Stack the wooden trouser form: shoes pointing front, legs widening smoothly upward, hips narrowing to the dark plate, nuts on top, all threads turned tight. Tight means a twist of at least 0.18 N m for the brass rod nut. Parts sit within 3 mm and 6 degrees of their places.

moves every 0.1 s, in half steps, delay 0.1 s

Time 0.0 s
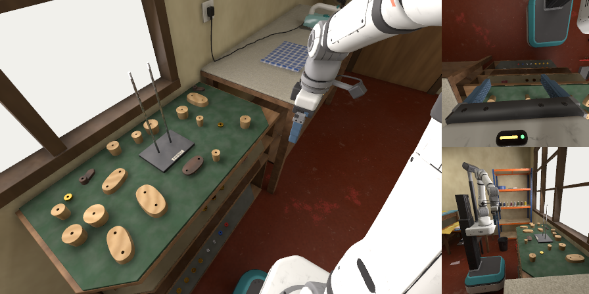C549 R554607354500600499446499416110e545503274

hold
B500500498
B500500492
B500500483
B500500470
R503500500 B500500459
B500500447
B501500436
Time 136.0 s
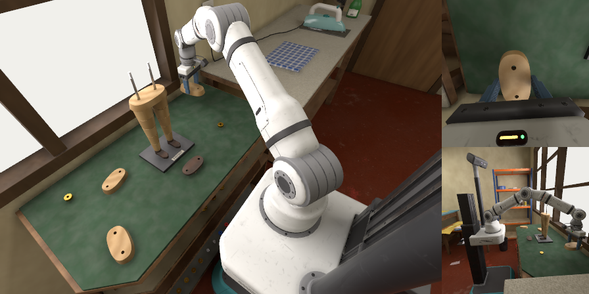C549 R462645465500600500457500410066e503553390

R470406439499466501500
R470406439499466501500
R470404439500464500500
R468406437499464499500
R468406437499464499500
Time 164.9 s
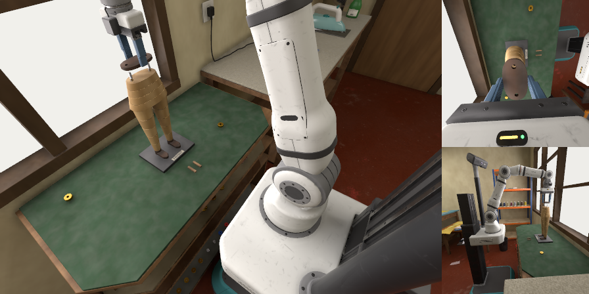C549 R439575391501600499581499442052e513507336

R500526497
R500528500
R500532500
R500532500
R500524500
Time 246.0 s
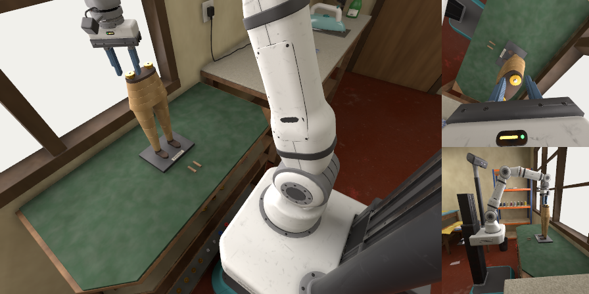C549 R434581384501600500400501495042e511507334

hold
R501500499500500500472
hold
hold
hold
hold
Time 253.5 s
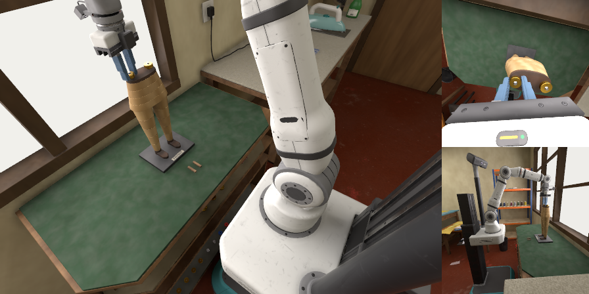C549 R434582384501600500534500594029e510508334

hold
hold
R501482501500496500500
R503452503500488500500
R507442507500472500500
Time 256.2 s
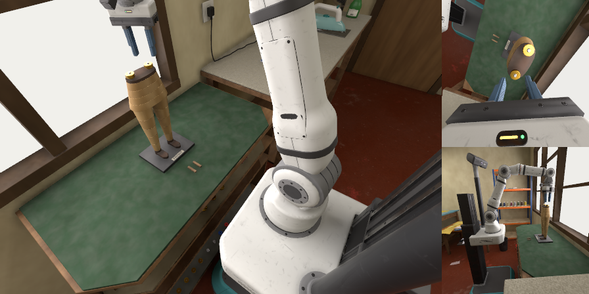C549 R444573398501600499400501507041e514507338

R501536499
R500546500
R500542500
R500526500
R500510500
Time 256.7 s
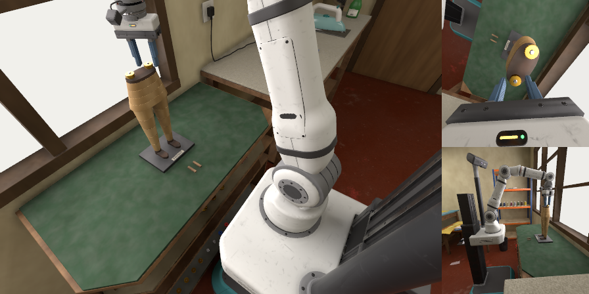C549 R444582398501600499400501508041e514508338

hold
R500500500500500500472
hold
hold
hold
hold
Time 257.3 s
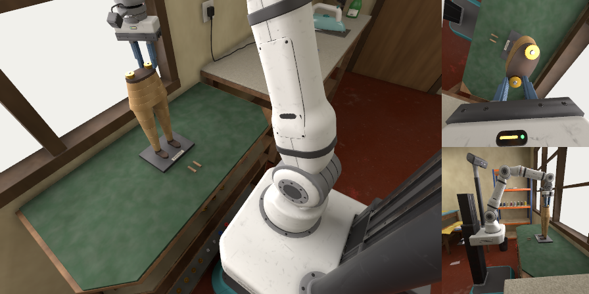C549 R444582398501600499400501508026e514508338

hold
hold
hold
R500500500500546500500
R500500500500594500500
R500498500500622500500
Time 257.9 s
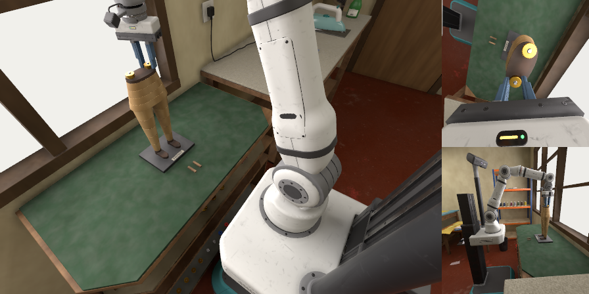C549 R444582398501600499403501526025e514508338

R500498500500616500500
R499498499501576501500
R499500499500534500500
hold
R500500500
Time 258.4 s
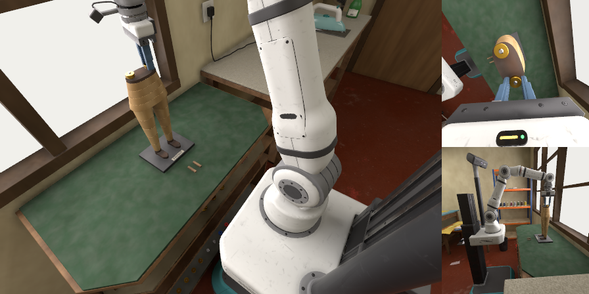C549 R444582398501600500439501580024e514508338

hold
R500500500500500500510
R500500500500500500509
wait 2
R500498500500476500500
R500498500500436500500
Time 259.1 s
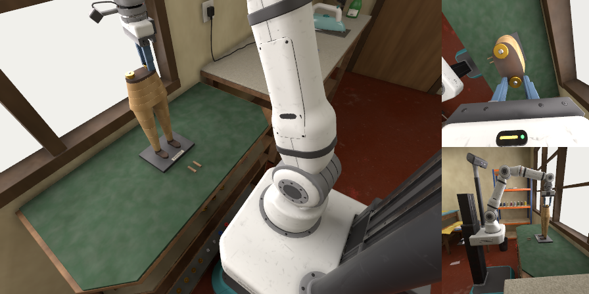C549 R444582398501600500439501580033e514508338

R500500500500404500500
R500500500500392500500
R500500500500390500500
R500500500500390500500
R500500500500412500480
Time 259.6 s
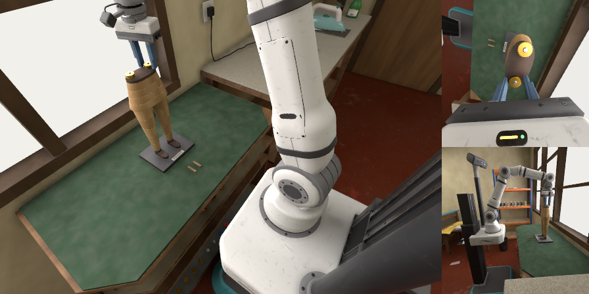C549 R444582398501600500402501517033e514508338

R500500500500452500500
hold
hold
hold
hold
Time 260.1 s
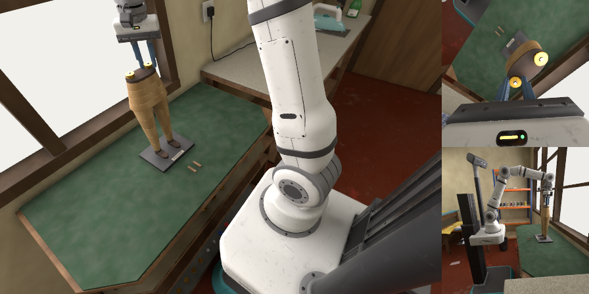C549 R444582398501600499403501477025e513508338

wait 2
R500500500500538500500
R500500500500576500500
R500500500500598500500
R499500499500598500500
R499500499500600500500
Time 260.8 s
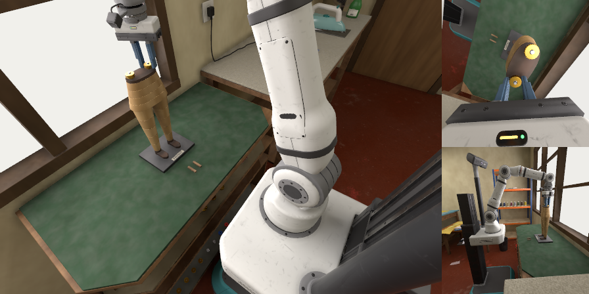C549 R444582398501600500402501517025e514508338

R500500500501600501500
R500498500501600501500
R500498500500592500500
R500498500500560500500
R500500500500526500500
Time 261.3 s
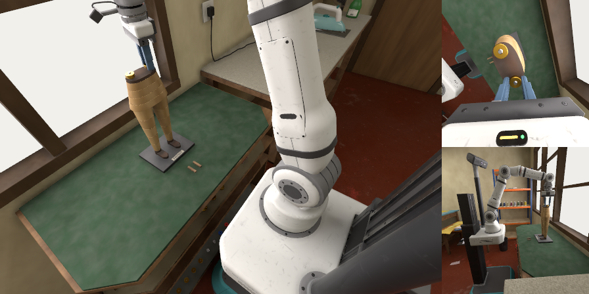C549 R444582398501600500446501584025e514508338

hold
hold
R500500500500502500510
R500500500500502500509
hold
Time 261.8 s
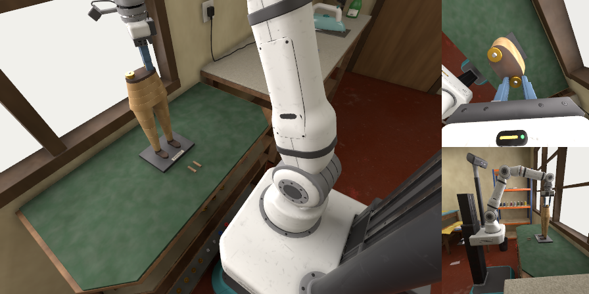C549 R444582398501600500457501590031e514508338

hold
R500500500500492500500
R500500500500462500500
R500498500500428500500
R500498500500408500500
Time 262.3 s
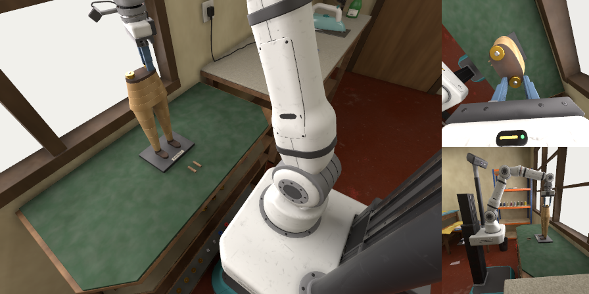C549 R444582398501600500443501582033e513508338

R500498500500404500500
R500500500500402500500
R500500500500402500500
R500500500500402500500
R500500500500410500480
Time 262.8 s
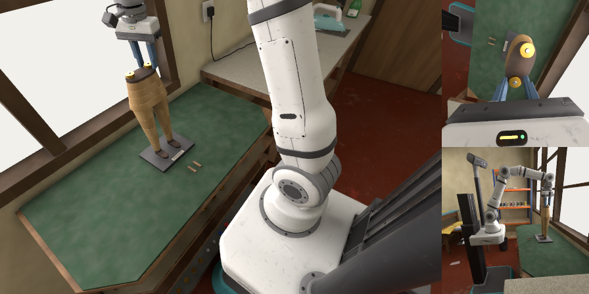C549 R444582398501600500401501513033e514508338

R500500500500440500500
hold
R500500500
R500500500500500500500
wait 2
R500500500500538500500
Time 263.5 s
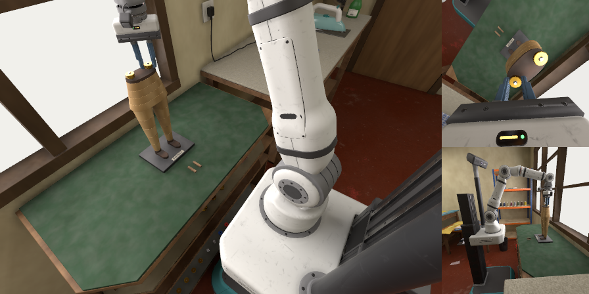C549 R444582398501600500402500478025e514508338

R500500500500574500500
R500500500500596500500
R499500499500598500500
R499500499500600500500
R500500500500600500500
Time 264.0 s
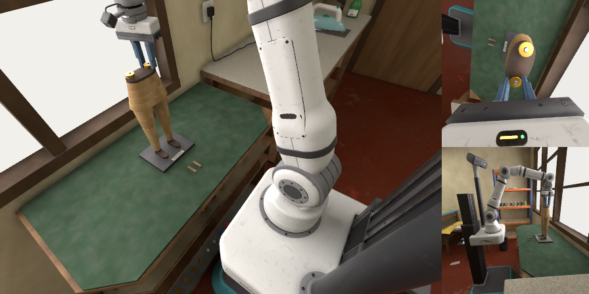C549 R444582398501600500406501534025e514508338

R500500500499598501500
R500500500499592501500
R500500500500562500500
hold
hold
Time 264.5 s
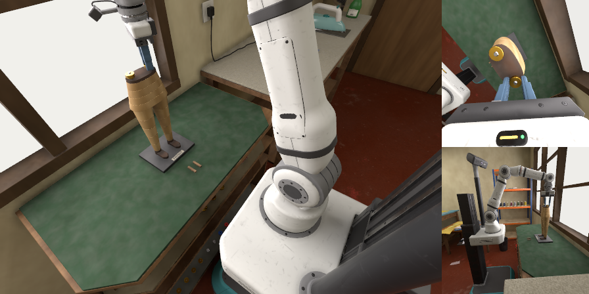C549 R444582398501600499455501589025e514508338

hold
R500500500500500500510
R500500500500500500509
hold
hold
